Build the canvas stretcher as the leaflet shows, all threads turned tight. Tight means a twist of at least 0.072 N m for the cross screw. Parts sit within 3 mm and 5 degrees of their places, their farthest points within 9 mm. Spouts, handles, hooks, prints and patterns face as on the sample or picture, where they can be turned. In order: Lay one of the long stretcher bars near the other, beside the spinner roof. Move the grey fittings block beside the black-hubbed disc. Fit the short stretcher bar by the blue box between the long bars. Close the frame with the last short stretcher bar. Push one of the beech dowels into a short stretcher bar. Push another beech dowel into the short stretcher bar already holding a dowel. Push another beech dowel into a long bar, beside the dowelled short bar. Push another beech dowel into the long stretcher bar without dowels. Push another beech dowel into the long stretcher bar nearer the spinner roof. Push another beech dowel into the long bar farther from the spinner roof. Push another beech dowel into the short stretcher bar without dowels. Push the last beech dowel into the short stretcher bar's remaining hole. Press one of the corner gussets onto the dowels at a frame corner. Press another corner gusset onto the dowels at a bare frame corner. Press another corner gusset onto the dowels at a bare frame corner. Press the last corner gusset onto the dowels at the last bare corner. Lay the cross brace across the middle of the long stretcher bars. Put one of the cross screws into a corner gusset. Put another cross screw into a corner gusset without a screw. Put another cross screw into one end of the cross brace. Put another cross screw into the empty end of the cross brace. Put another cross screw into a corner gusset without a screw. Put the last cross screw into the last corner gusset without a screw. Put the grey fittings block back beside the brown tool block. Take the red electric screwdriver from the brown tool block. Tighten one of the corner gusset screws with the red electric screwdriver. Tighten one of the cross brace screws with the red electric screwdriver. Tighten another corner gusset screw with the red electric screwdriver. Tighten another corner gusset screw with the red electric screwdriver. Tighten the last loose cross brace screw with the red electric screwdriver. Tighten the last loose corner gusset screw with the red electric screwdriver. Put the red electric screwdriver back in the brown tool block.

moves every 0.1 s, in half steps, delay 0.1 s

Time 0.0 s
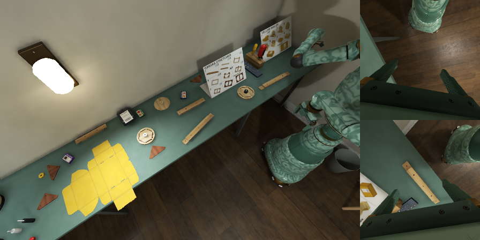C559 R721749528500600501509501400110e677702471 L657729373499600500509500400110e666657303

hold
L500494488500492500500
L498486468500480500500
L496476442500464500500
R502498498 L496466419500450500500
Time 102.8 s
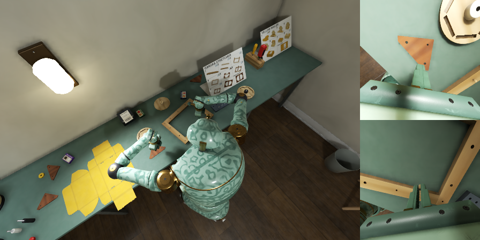C559 R510795424502600500525500597006e584740427 L429791361499600500525500597000e385733304

R419498425
R419500425
R419500425
R420498427
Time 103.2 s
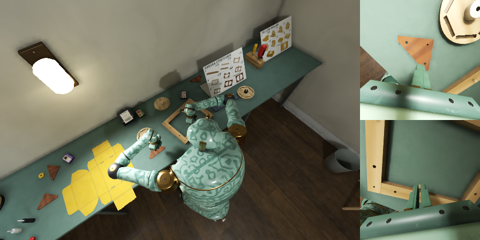C559 R493795409502600500525500597006e564743429 L429791361499600500525500597000e385733304

R420498427
R422500427e402516475
R431502435
R444504447
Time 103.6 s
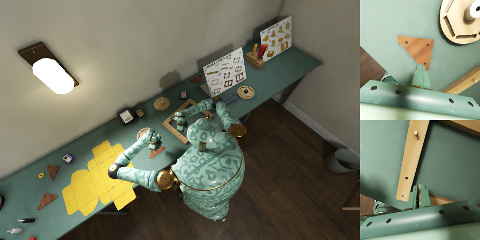C559 R476795394502600500525499597006e543746426 L429791361499600500525500597000e385733304

R468510469
R490516488
R500512500
hold
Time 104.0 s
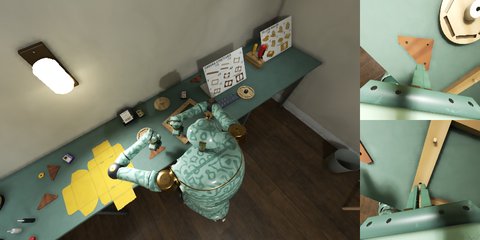C559 R470798389502600500525499597006e534748423 L429791361499600500525500597000e385733304

hold
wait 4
R502506500
R502512500
R502514498
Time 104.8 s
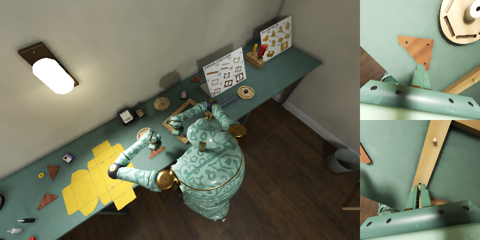C559 R470799389501600500525499597006e534748423 L429791361499600500525500597000e385733304

R502510498
R502510498e500496502
R502512500e500494502
R502514500e500498500
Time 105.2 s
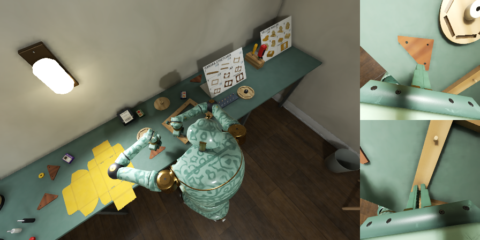C559 R471801389501600501525499597006e534749423 L429791361499600500525500597000e385733304

hold
hold
R500504500500500500510
R500500500
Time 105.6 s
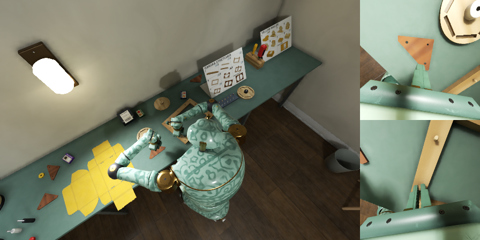C559 R471801389501600501525499597006e534748423 L429791361499600500525500597000e385733304

hold
R502496500
R502484500
R502476500
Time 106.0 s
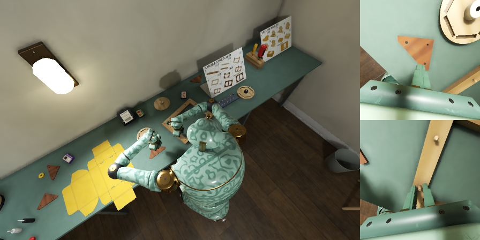C559 R471801389501600501525499597016e534748423 L429791361499600500525500597000e385733304

R500482498
R500492498
hold
hold
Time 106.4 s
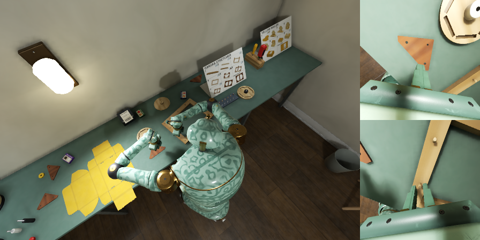C559 R471798389501600501525499597016e534746423 L429791361499600500525500597000e385733304

R502498500500500500484
hold
R500500500
R500500500
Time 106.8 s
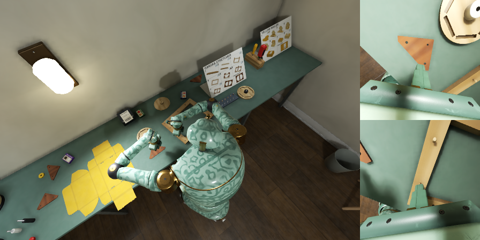C559 R471798389501600501525499597000e534746423 L429791361499600500525500597000e385733304

hold
hold
R502508500
R502518500
R502522500
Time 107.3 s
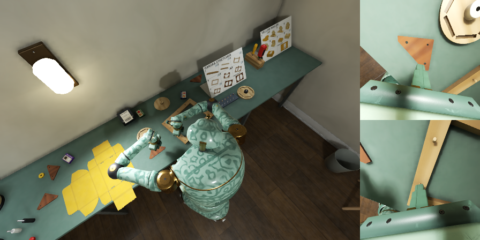C559 R471799389501600501525499597000e534746423 L429791361499600500525500597000e385733304

R502524500
R504532501
R504536501
hold
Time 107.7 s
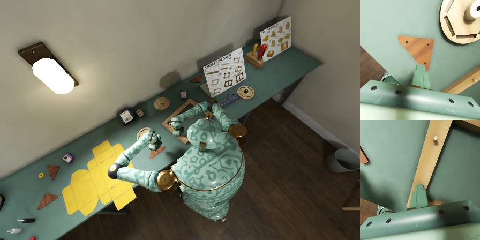C559 R471801389500600501525499597000e534747423 L429791361499600500525500597000e385733304

hold
hold
R504514499
R502500500
R502490500
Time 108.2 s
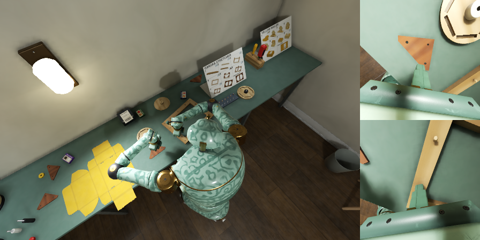C559 R471801389501600501525499597000e535747423 L429791361499600500525500597000e385733304

R504484501
R516482511
R532486529
R554490549
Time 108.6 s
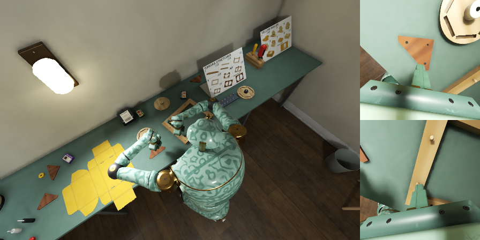C559 R474798392501600501525499597000e538745425 L429791361499600500525500597000e385733304

R572494562
R582498571e600494523
R582498572e602494516
R585500574e603490508
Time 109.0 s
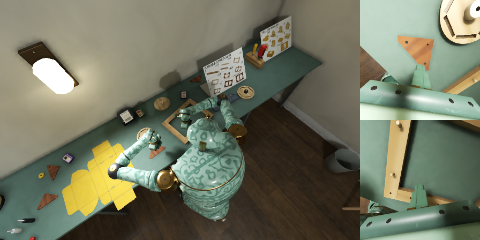C559 R488797404501600500525500597000e553743429 L429791361499600500525500597000e385733304

R584500572
R584500572
R584500572
R583500574
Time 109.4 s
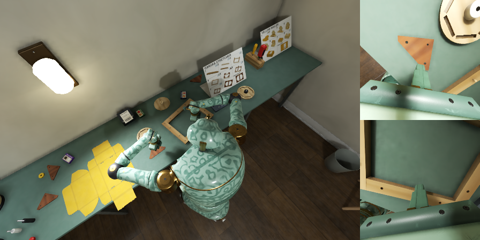C559 R505797419501600499525500597000e574741429 L429791361499600500525500597000e385733304

R585498574
R582498572
R584500572
R583500574
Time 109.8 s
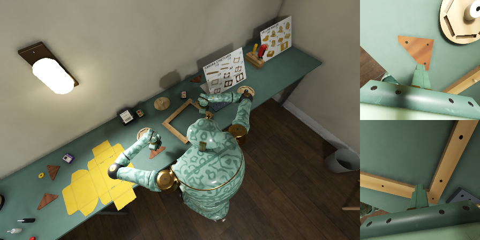C559 R523797434501600499525501597000e592737425 L429791361499600500525500597000e385733304

R585500574
R584498572
R584500572
R583500574
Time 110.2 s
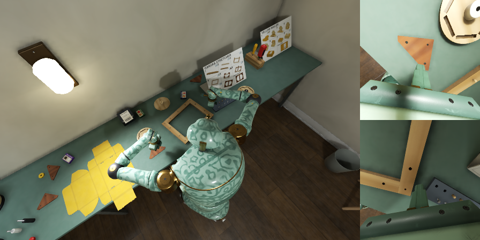C559 R540797449500600499525501597000e604735419 L429791361499600500525500597000e385733304

R580500573
R573500564
R560500550
R536508530
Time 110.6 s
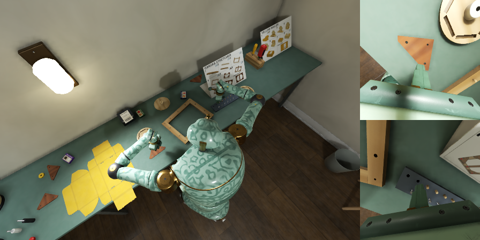C559 R556797463500600498525501597000e609733416 L429791361499600500525500597000e385733304

R514516512
hold
hold
hold
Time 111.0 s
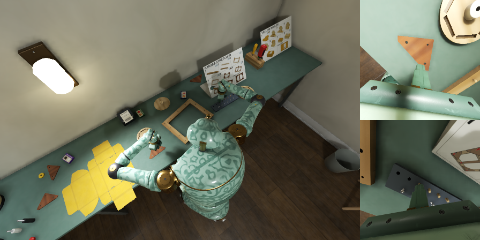C559 R559800466500600499525501597000e610734415 L429791361499600500525500597000e385733304

R500500500500500500522
R500500500
hold
hold
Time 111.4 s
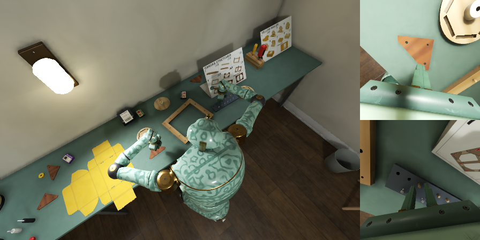C559 R559800466501600499525501597022e609734415 L429791361499600500525500597000e385733304

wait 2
R500506498
R497514496
R497516496
R500512498
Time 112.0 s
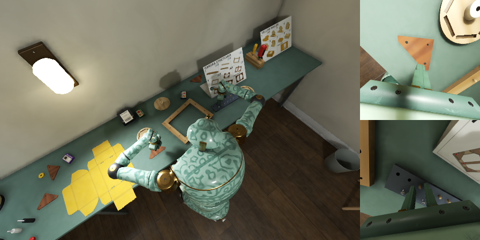C559 R559802466501600499525501597022e609734416 L429791361499600500525500597000e385733304

hold
hold
R500500500
hold
R500500500500500500478
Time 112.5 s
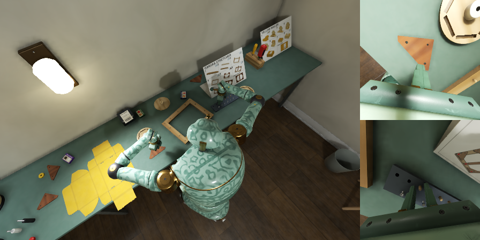C559 R559803466501600499525501597022e609735416 L429791361499600500525500597000e385733304

hold
hold
hold
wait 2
R500476498
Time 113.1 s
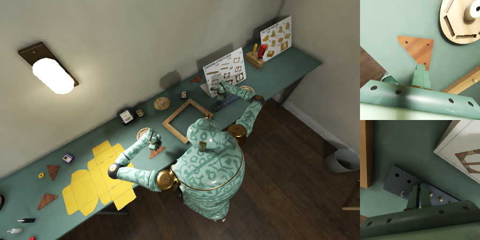C559 R559803466501600499525501597006e609735416 L429791361499600500525500597000e385733304

R491456496
R457458485
R420476472
R398490466500500498500
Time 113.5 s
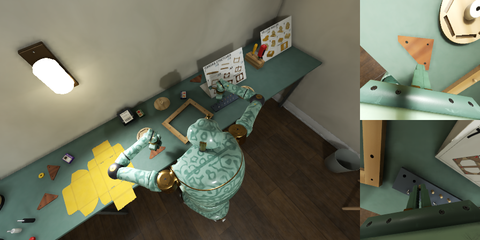C559 R553796464500600499525501597006e608733416 L429791361499600500525500597000e385733304

R394496464
R394498462
R392498463
R394498462
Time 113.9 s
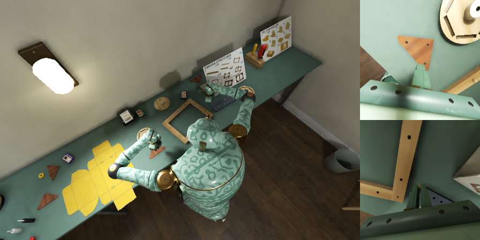C559 R531795457502600499525501597006e596735423 L429791361499600500525500597000e385733304

R392500463
R394500462
R394500462
R392498465
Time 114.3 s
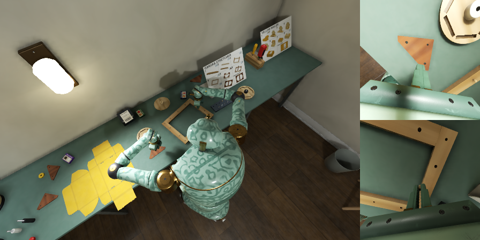C559 R508795450502600499525500597006e579737429 L429791361499600500525500597000e385733304

R394498464
R392498463
R392498463
R394498462
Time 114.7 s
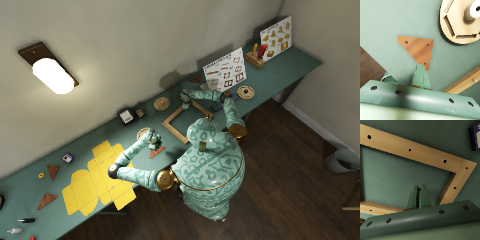C559 R486795443502600499525500597006e559738430 L429791361499600500525500597000e385733304

R394500462
R394500464
R396500466
R407500468
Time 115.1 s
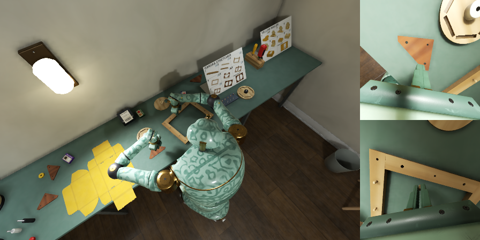C559 R464795435502600500525500597006e537738426 L429791361499600500525500597000e385733304

R422502473
R454510484
R483518495
R500516500
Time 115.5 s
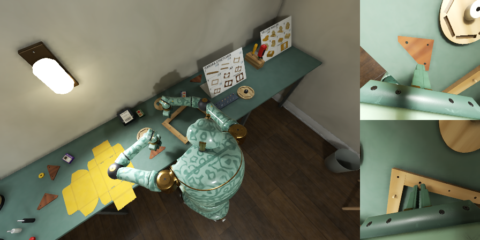C559 R450797431502600500525499597006e520738418 L429791361499600500525500597000e385733304

hold
hold
hold
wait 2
R502498502
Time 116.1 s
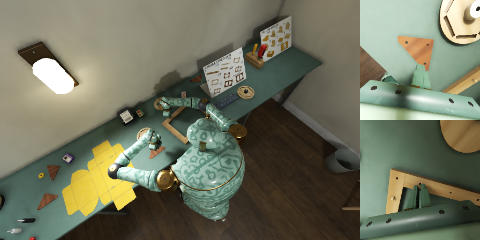C559 R450798431502600500525499597006e520739418 L429791361499600500525500597000e385733304

hold
hold
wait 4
R500504498
R500510498
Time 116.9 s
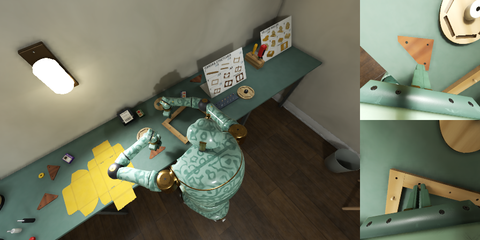C559 R450798431502600500525499597006e521739418 L429791361499600500525500597000e385733304

R500512498
R500512498
R502512500
R502512500
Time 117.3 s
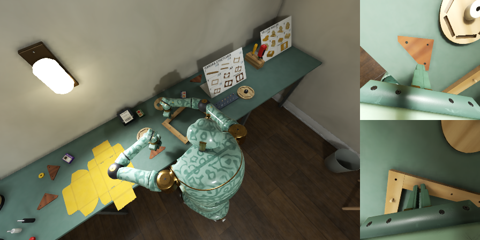C559 R450801431501600500525499597006e520740417 L429791361499600500525500597000e385733304

R502514500
hold
hold
R502506500500500500510
R502500500
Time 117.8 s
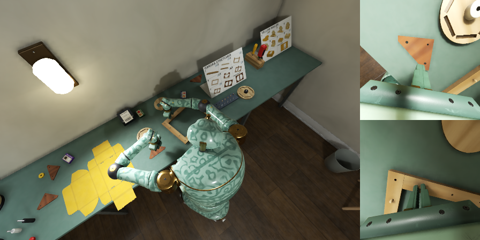C559 R450801431501600500525499597006e520741417 L429791361499600500525500597000e385733304

hold
R500492498
R500482498
R502474498
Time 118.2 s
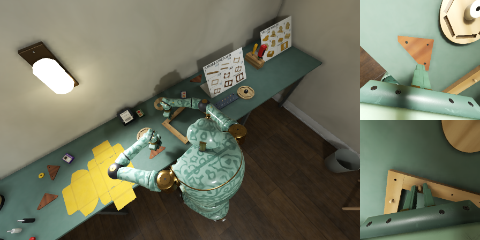C559 R450801431501600500525499597016e520741417 L429791361499600500525500597000e385733304

R502480500
hold
R500498498
hold
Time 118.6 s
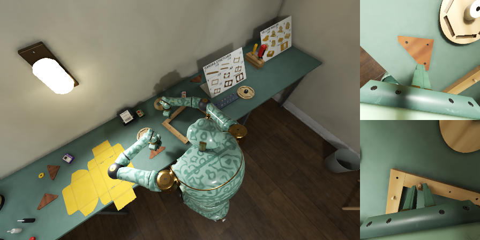C559 R450798431501600500525499597016e521739418 L429791361499600500525500597000e385733304

R502498498500500500484
hold
hold
R500500500
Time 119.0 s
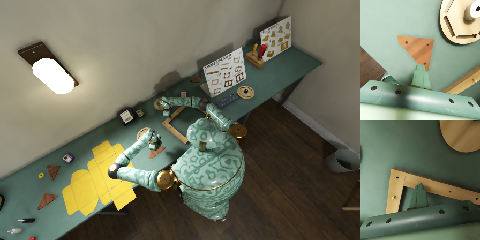C559 R450798431501600500525499597000e521739418 L429791361499600500525500597000e385733304

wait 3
R502506500
R502514500
R502518500
R500518500
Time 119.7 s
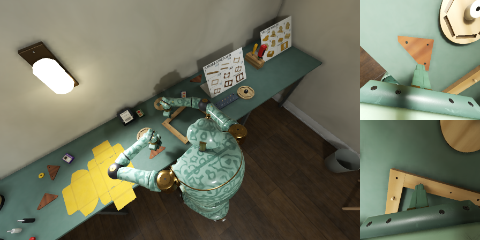C559 R450799431501600500525499597000e521739418 L429791361499600500525500597000e385733304

R502526500
R502532500
R504534499
R504536501
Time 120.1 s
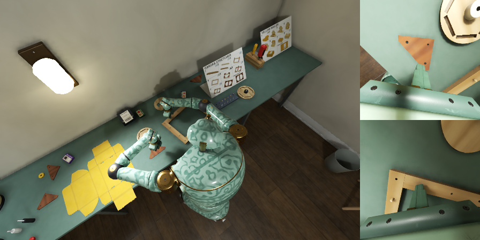C559 R450800431501600501525499597000e521740417 L429791361499600500525500597000e385733304

R504536501
hold
hold
R502516500
R502500498
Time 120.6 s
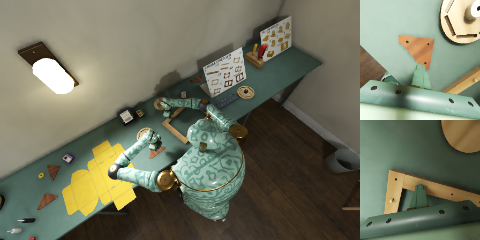C559 R450801431500600501525499597000e521740417 L430791361499600500525500597000e385733304

R502490498
R504482499
R521480506
R545484514
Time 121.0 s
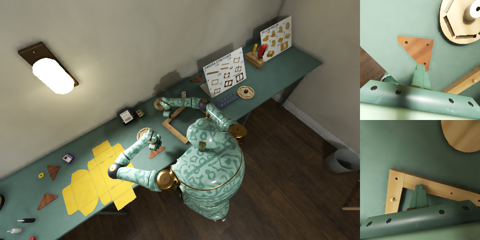C559 R450799431501600500525499597000e521739418 L429791361499600500525500597000e385733304

R574492527e574504539
R596496534e595508544
R606498536
R608498537
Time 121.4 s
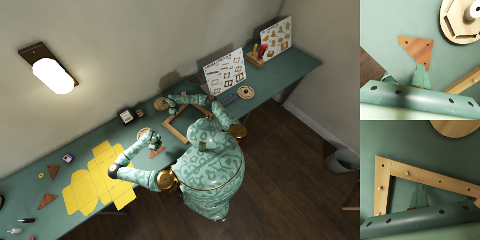C559 R464797436501600500525499597000e535739425 L429791361499600500525500597000e385733304

R609500539
R611500539
R610500537
R610500537
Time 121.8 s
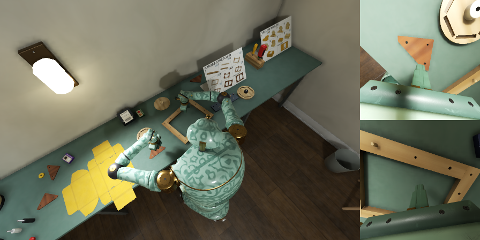C559 R487797443501600500525500597000e558739430 L429791361499600500525500597000e385733304

R610502537
R611500539
R609500539
R608500537
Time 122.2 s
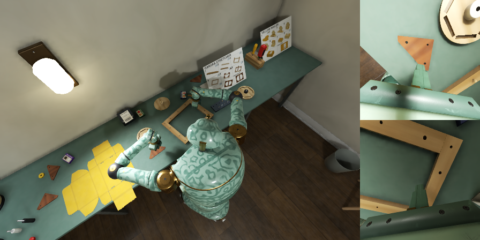C559 R510797451501600500525500597000e578737429 L429791361499600500525500597000e385733304

R608500537
R610498537
R609498539
R608500537
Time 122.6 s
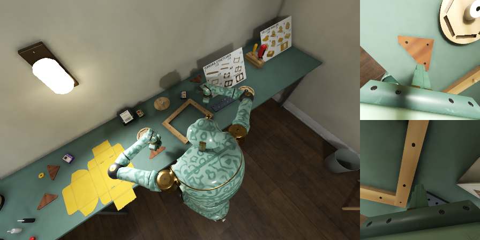C559 R532797459501600499525501597000e595735424 L429791361499600500525500597000e385733304

R609500539
R606500538
R597498533
R580500526
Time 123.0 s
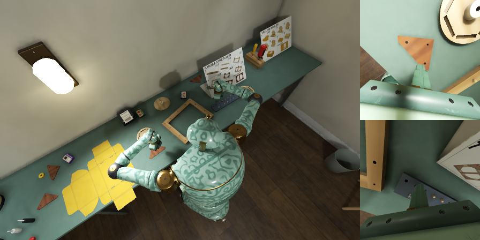C559 R555797466501600499525501597000e607733417 L429791361499600500525500597000e385733304

R550508515
R521516506
R504514501
hold
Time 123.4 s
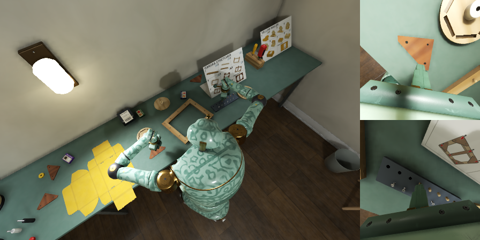C559 R566799470500600499525501597000e611733415 L429791361499600500525500597000e385733304

hold
hold
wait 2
R498498498
hold
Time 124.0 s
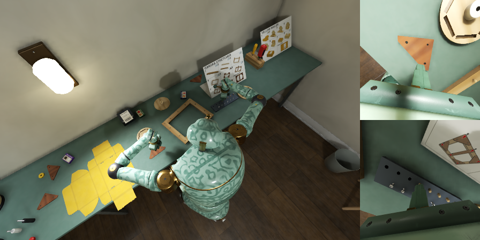C559 R566800470501600499525501597000e611733415 L429791361499600500525500597000e385733304

hold
hold
R500500500500500500522
hold
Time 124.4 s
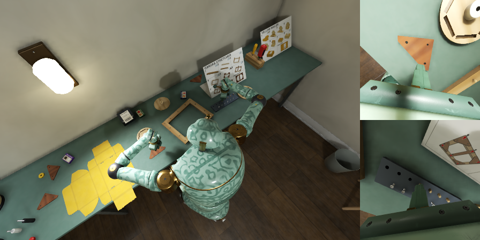C559 R566800470501600499525501597000e610733415 L429791361499600500525500597000e385733304

hold
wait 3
R502506500
R502514500
R500516498
